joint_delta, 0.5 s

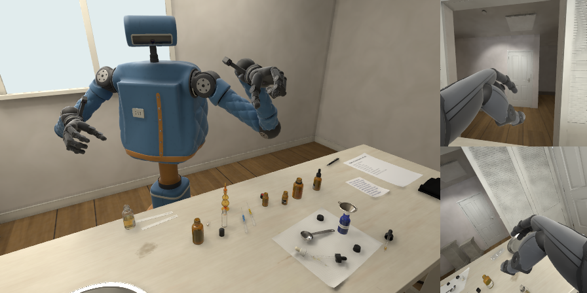R joints 31 38 -38 130 -140 42 -99, 433 -17 1227, 2 92 -38, 98 5 18, 64, tips 17 8 124, 27 87 125, 6 89 125, -16 89 121. L joints 4 56 45 138 26 -90 72, 395 549 1391, 80 12 -59, -26 -82 -52, 29, tips 17 -14 124, 26 -76 125, 6 -44 75, -13 -40 67. Torso joints 513. Camera 1040 618 1537, -87 -27 -40, -29 96 -1

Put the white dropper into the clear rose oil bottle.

R416481448384478357442502t500498499i500501500m500500500r500499500 L341409576425586693225492t500492499i499510499m500500498r500500499 T501
